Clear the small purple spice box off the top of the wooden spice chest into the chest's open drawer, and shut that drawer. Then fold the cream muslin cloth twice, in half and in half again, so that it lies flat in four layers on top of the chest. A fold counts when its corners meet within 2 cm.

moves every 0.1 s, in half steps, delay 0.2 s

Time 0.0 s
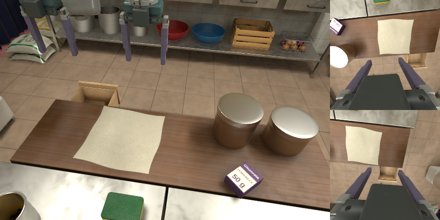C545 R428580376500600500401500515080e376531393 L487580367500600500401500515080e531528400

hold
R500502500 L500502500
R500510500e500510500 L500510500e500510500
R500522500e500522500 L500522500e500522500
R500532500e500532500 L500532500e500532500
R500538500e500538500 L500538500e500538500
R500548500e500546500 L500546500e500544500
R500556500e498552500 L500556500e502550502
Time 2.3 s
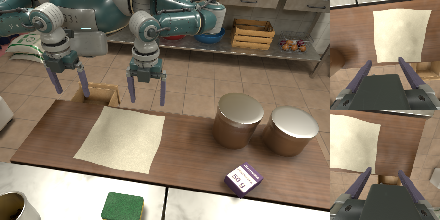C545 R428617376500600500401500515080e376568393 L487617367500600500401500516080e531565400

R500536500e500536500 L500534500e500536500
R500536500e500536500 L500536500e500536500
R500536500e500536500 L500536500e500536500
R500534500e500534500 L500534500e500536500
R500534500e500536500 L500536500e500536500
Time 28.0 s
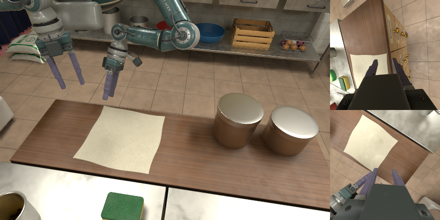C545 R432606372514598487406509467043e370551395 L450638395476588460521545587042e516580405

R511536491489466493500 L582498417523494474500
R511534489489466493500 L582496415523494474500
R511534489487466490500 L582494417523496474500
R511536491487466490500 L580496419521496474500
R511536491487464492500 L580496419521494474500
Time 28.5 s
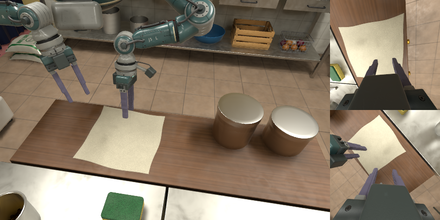C545 R435615369527595483422511439043e367557397 L471636372499597478524522595042e523563398

R509534491487464492500 L573494426519496478500
R511534491489466493500 L561494439516496482500
R511536491489466491500 L536498464510498487500
R511536493487466490500 L514500487
R509536493487466492500
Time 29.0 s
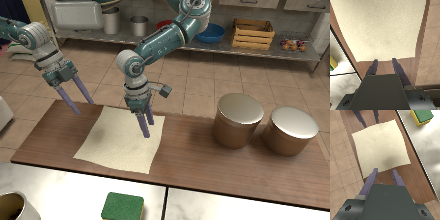C545 R438624367539590483445508417043e364562400 L489635354518598495522501598042e519558392

R511534493487466492500
R511530493489468493500
R509526495491472493500
R504514496494484495500
hold
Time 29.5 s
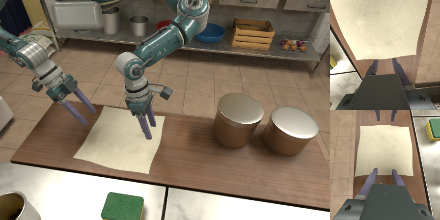C545 R440633365550585487473501404043e365567402 L490635353520598496522500597042e517558391

R500500500
hold
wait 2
R506516499 L504518498
R514534500 L506536499
R520546500500502500500 L508546499500502500500
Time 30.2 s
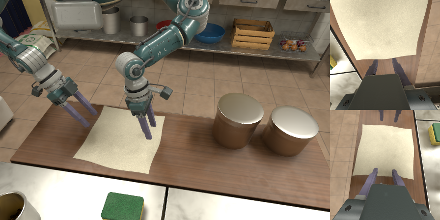C545 R441634365552585488477500403043e366568403 L490635353520598495522500597042e517558391

R518548498 L508546499
R512538497 L506538499
R504526498 L500526498
R500518498 L498518500
R500516500 L500514500
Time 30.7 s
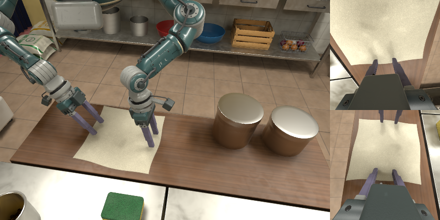C545 R445644364552585488477500403043e373574404 L492645353520598495523500597042e515562391

hold
hold
R496512504502500502497 L500510502500502500497
hold
hold
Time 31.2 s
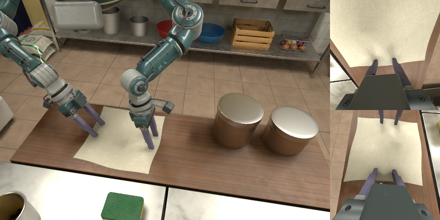C545 R445646364553584487477500403043e374575404 L492647352520598495523500597042e514563391

hold
R497512506502500502497 L502510504500500500497
hold
R497512508502500502497 L501510506500498500497
hold
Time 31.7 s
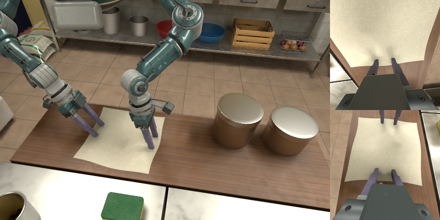C545 R445646363553584487477500403038e374575404 L492647352520598495524500597037e514563391

R497512508502500502497 L501510506500500500497
hold
R497512508502500502497 L499510506500500500497
hold
R497512508502500504497 L499512506500500500497
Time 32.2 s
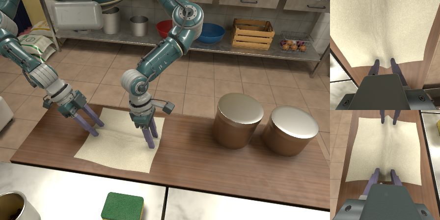C545 R445646363553584487476500403030e374575404 L492647352520598495524500597030e515563391

hold
R495512507502500502497 L499510506500500500497
hold
R495512507502500502497 L500512504500500500497
hold
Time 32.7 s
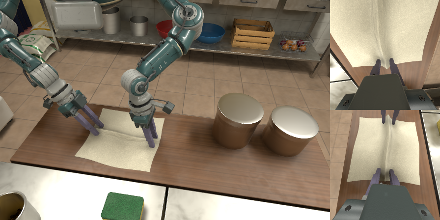C545 R445646363553584487476500403026e374575404 L492647352520598495524500597025e514563391

R495512507502500502497 L499510506500500500497
hold
R495512507502500502497 L499512506500500500497
hold
R495512507502500504497 L499510506500500500497
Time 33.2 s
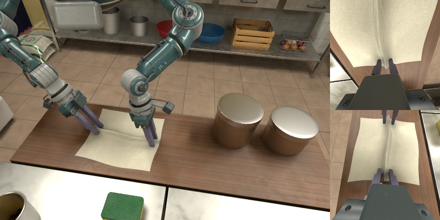C545 R445646363553584487476500403018e374575404 L492647352520598495524500597018e514563391

hold
R495512507502500502497 L499512506500500500497
hold
R495512506502500502497 L499510506500500500497
hold
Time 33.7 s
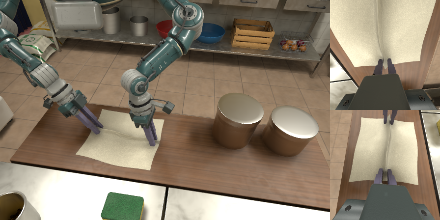C545 R445646363553584487476500403013e374575404 L492647352520598495524500597013e514563391

R495512507502500502497 L499512506500500500497
hold
R495512507502500502497 L499512506502500500497
hold
hold
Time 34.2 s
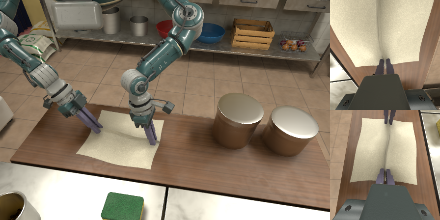C545 R445646363553584487476500403003e374575404 L492647352520598495524501597003e515563391

hold
R495512507502498504497 L499510506500500500497
hold
R495512507502500502500
hold
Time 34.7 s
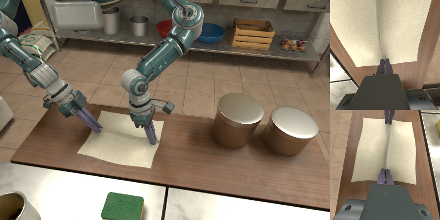C545 R445646363552584487477499403002e374575404 L492647352520598495524500597002e514563391

hold
R495482506e491482489 L500482502498500500500
R496454502500500504500 L498454498e516472498
R497430492496500504500 L499430490496500502500e520462498
R499424488494500501500 L501424488496500502500e520462500
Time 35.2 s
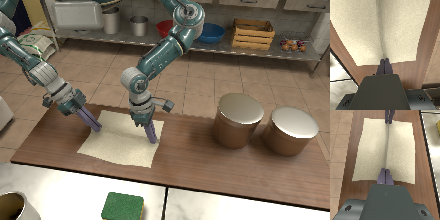C545 R445644364552585487476499403002e373574404 L492644353520598494524501597002e515563391

R499424488494500501500 L501424490494500501500
R498426486494498501500 L499426488494498501500
R497430475490498503500 L499430478490498503500
R494438463481498504500 L498438466481498504500
R494456449473496507500 L496456451473496505500
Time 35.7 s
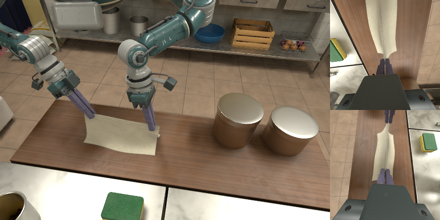C545 R444624360550585482477494403002e368564400 L491625349518598489523507597002e521554392

R493474437467496508500 L495476443467494506500
R492488429463494508500 L495488439463494508500
R492494429463494508500 L495494439461496508500
R490498430463494506500 L493498439463496508500
R490500432463496506500 L493500441463494506500
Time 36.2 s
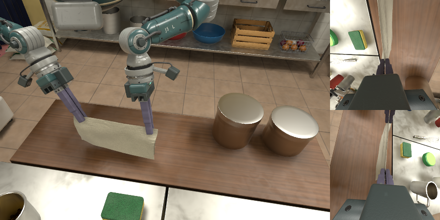C545 R443615345546580462482467407002e368559397 L490616336514592464518534592002e523551393

R493510443463496506500 L496508449463494506500
R497522457465496506500 L498522464465496506500
R501538494473498505500 L502536498473498505500
R503548527479500504500 L504546531482500502500
R508548553486500502500 L508546553488500501500
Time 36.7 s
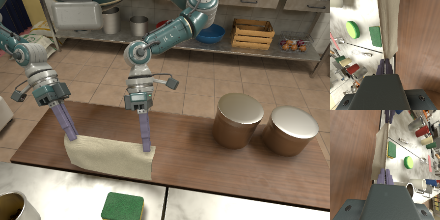C545 R441618331544567441488439422002e371563398 L489618323511577437512561578002e523556395

R509540561490500501500 L509540561492500501500
R509540559 L511540560494500501500
R508546555496500500500 L510546555496500502500
R508552553496500502500 L508552553496500502500
R508552553496500502500e506538537 L508552551496500500500e502518516
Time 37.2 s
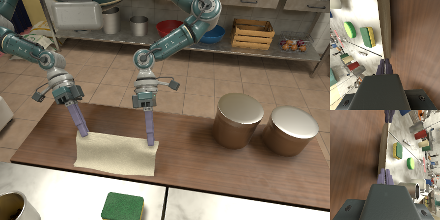C545 R443629345544562435489432428002e369576407 L491630337510571430511569572002e528561403

R508548549496500502500 L509548547496500500500
R507540541 L507540541
R503524525 L505524525
hold
hold
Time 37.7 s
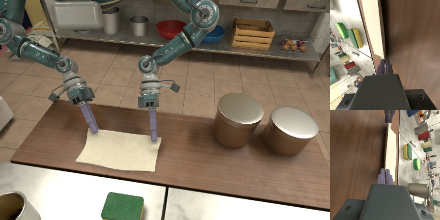C545 R445641357543560433489430430002e371586416 L493642349509569429511571570002e529566408

hold
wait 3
R498500498 L500500500
hold
hold
hold
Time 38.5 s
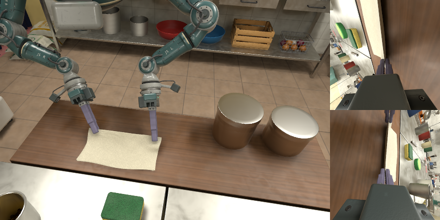C545 R445641357543560433489430430002e371587417 L493642350509569429511570570002e529567408

L496492496497508492500
L493482491494518483500
L489474489493524477500
L487472488493526473500
L485472488491526473500
L485470486491528473500
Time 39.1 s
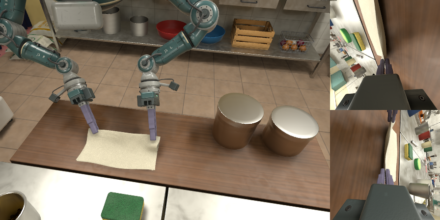C545 R445642357543560433489430430002e371587417 L492639348509566426525571566002e529566407

L483470486491528473500
L485470486493528471500
L482470486493528471500
L482470482493526471500
L478472479493526471500
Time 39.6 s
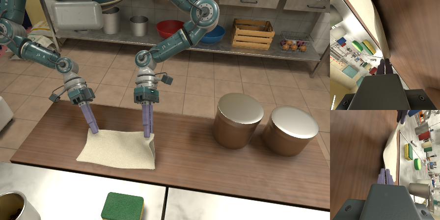C545 R445641357543560433489430430002e371587417 L488631345505559419557564551002e529564406

L472470477493528471500
L471470476495528471500
L471470474495526471500
L471472474495526471500e489484477
L471474476495526471500
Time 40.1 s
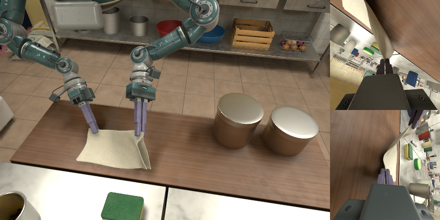C545 R445641357543560433489430430002e371587417 L482623339500554416582548530002e527562403

L470474478495528471500
L472478481495528471500
L470480482496528469500
L470484484495526469500
L469486486495526471500
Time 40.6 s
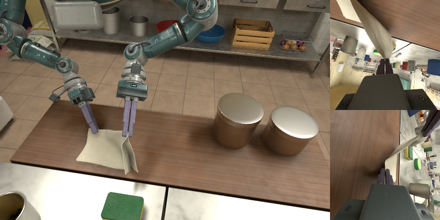C545 R445641357543560433489430430002e371587417 L474616333493551414597525507002e525559398

L469486486495526471500
L469488488495528471500
L469490488495528471500
L469494490495526471500
L469498492493526471500
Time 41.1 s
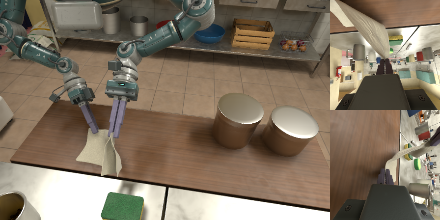C545 R445641357543560433489429430002e371587417 L466613330486550415598498483002e521556393

L466502494493526471500
L466506496493526471500
L466506496493526471500
L468508496493526471500
L468510498493526471500
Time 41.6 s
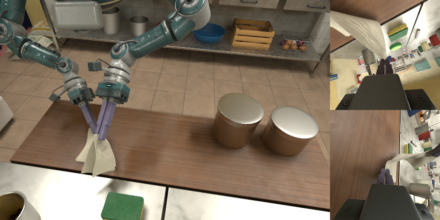C545 R445641357543560433489430430002e371587417 L457613328479550416588471461002e516554389

L468512500493526471500
L469514504494526469500
L471516507496526469500e470488482
L471518509496526469500
L473520511495526471500
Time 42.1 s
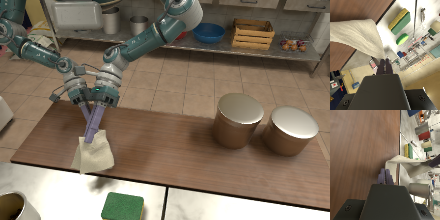C545 R445641357543560433489430430002e371587417 L449615328473551418566448446002e510553385

L476522517497526470500e485506494
L481522526497526470500e488508497
R500500500 L489524545499522474500e498512502
L497522558501520478500e507514507
L503522563502516482500
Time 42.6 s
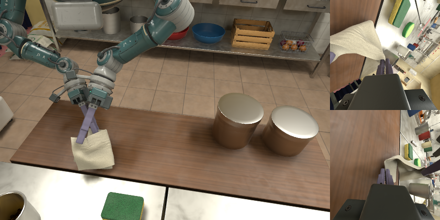C545 R445642357543560433489430430002e371587417 L443621332470557423535432436002e504553382

L504518553502512486500
L503510530501506492500e506510505
hold
hold
hold
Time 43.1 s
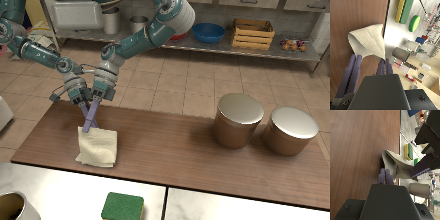C545 R445642357543560433489430430002e371587417 L443625345469561428516428432002e506555383

L500500500
hold
R500500500500500500528
R500498498
R500496496
R498496496
R498496496
R498496496
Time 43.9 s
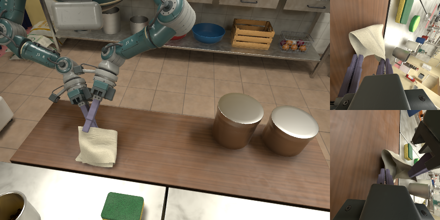C545 R445641356543560433489430430007e371587417 L443625345469562428516428432002e506556384

R498492498
R491484511
R481478524
R468474533
R452476533 L500502502500502498500
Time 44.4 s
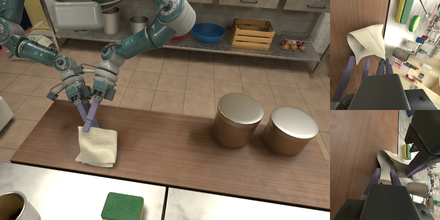C545 R444638357543560433489430430030e369586416 L443625345469562428516428432002e506556384

R424480531 L499510512500504496500
R404484527 L497520522499508492500
R405486523 L495526530499510490500
R425490518e440466531 L497528530499510488500
R461494510e468478516 L496530532499510488500e493524505
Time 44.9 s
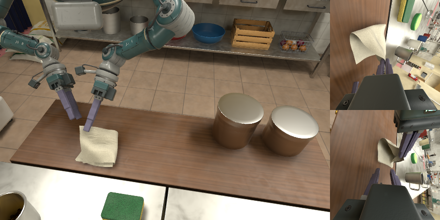C545 R426633365543560433489430430030e352582423 L442628348468563429510428432002e505557384

Re491492505 L496530532499510488500e497530510
L499532530501510488500
L497532526501510488500
L494532519501510490500
L495528511501510490500
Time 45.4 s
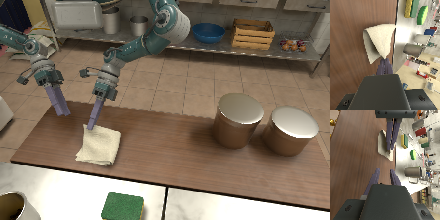C545 R419632367543560433489430430030e344577428 L441636356469566432497427431002e503563385

R500500500 L497516506
hold
hold
hold
L502500504498500500500
L501502508496500502500
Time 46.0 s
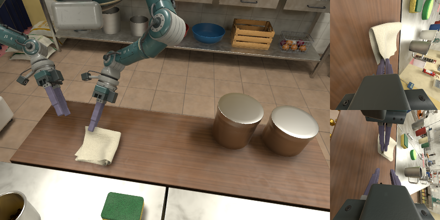C545 R419632367543560433489430430030e344577428 L440641358469568434489428431002e500565385

L501504512494500501500
L501504512492500501500
L503506510492500501500
L503508508492500501500
L500506500492500501500
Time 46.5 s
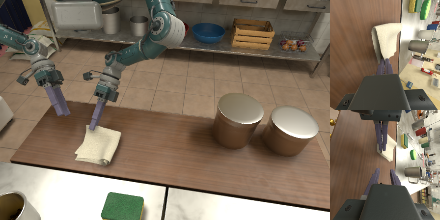C545 R419632367543560433489430430030e344577428 L441641360469565431490425434002e500567386

L499504494494500501500e503516510
L497502488e507512509
L500502486498500500500e507506507
L498500486e502500502
L497500488
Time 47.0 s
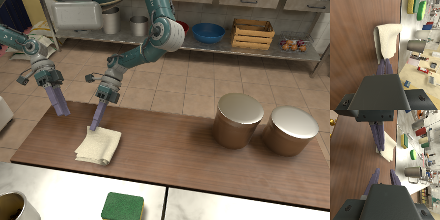C545 R419632367543560433489430430030e344577428 L441642360468561427491422439002e501571389

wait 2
L500500500
hold
R500500498500500498492
R503504490507504493500
R508508481516508488500
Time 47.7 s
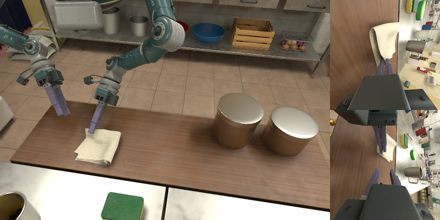C545 R419632367543560433489430430030e344577428 L440642357468560427490421439002e501571389

R513508473524510483500
R516510470527510479500
R516510470527510479492
R515510472529512479500
R515508472529512479494
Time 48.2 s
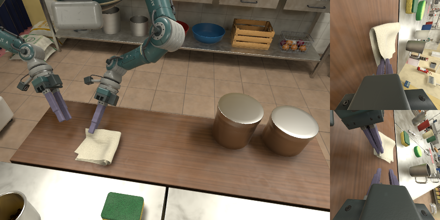C545 R421634362547564439477443421022e347576423 L440642357468560427490421439002e501571389

R516508470529512479500
R516508470527512479497
R517508472527512479500
R519510474529510477500
R521510476529510477500
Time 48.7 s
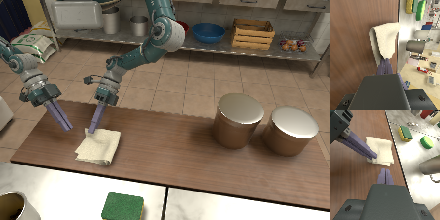C545 R425636354554569451459470414000e352572413 L440642357468560427490421439002e501571389

R520510482524508483500e558432434
R509508477515510490500e567428439
R499506472509510493500e563450459
R506512481509506495500e553484478
R518522488e548508489
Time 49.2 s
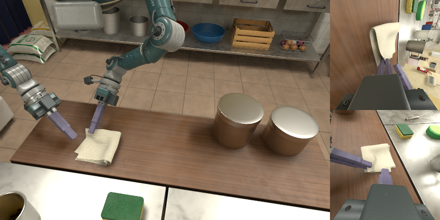C545 R430638348561568460449495414000e364558399 L440642357468560427490421439002e501571389

R517520492e535514496
R508510497502500500500e514510500
Re502504500
R498502500
hold
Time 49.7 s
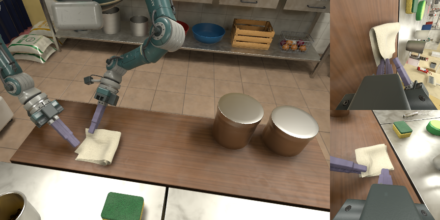C545 R433642344562568461447500415000e375557396 L440642357468560427490421439002e501571389

hold
R502504500
R504510498 L500498498
R506514499 L500496498
R504516500 L500494498
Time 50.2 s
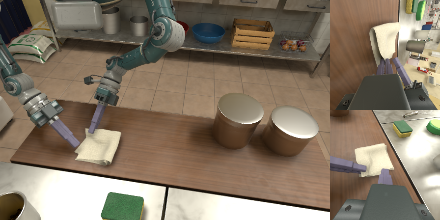C545 R433642344562568462447500415000e375558396 L440642357468560427490421439002e501571389

R502516500
R500514500e501518506
R498510496
R497508494
R497508490
